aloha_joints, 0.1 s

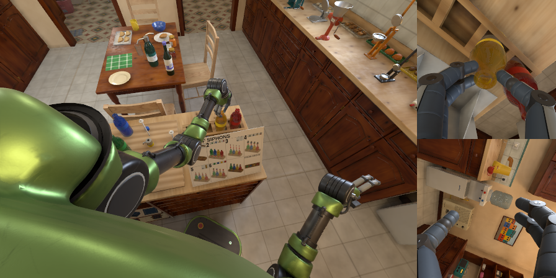R joints 9 -7 122 -34 -92 20, 514 -436 300, 64 -73 -24, 42 7 90, 80, tips 0 -49 146, 12 48 147, -12 48 147. L joints 5 33 69 15 -69 156, 712 249 196, -6 2 -100, 95 -31 -7, 25, tips 0 22 145, 12 -20 146, -12 -20 147. Torso joints 793. Base. Camera 96 31 934, 47 24 -85, 45 -89 0
[0.082, 0.574, 1.207, 0.255, -1.198, 2.720, 0.20, 0.000, 0.022, 0.145, 0.012, -0.020, 0.146, -0.012, -0.020, 0.147, 0.152, -0.115, 2.123, -0.597, -1.611, 0.341, 0.63, 0.000, -0.049, 0.146, 0.012, 0.048, 0.147, -0.012, 0.048, 0.147, 0.793, 0.000, 0.000, 0.000]

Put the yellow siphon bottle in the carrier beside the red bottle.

[0.082, 0.573, 1.206, 0.255, -1.198, 2.721, 0.29, 0.000, 0.029, 0.145, 0.012, -0.028, 0.146, -0.012, -0.028, 0.147, 0.151, -0.115, 2.123, -0.597, -1.612, 0.340, 0.63, 0.000, -0.048, 0.146, 0.012, 0.049, 0.147, -0.012, 0.049, 0.147, 0.793, 0.000, 0.000, 0.000]
